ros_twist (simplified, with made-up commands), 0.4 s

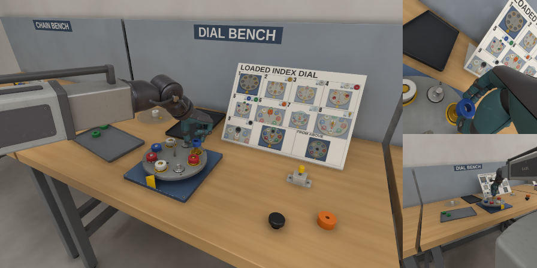R 700 -227 90, 0 0 -100, 98 -22 0, 29, tips 15 25 122, 24 68 123, 6 69 123, -8 30 73, -17 31 65. Base. Camera 138 -590 494, 74 45 -50, 50 -86 -3

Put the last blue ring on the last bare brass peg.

twist: {linear: {x: 0.000, y: 0.002, z: -0.012}, angular: {x: 0.00, y: 0.00, z: 0.00}}
gripper: {position: 0.015}
thumb: {thumb_x: 0.000, thumb_y: 0.002, thumb_z: -0.001}
index: {index_x: -0.001, index_y: 0.001, index_z: -0.002}
middle: {middle_x: 0.000, middle_y: 0.000, middle_z: 0.002}
ring: {ring_x: 0.000, ring_y: 0.001, ring_z: 0.005}
little: {little_x: -0.001, little_y: 0.001, little_z: 0.007}
cmd_vel: {linear: {x: 0.000, y: 0.000}, angular: {z: 0.000}}
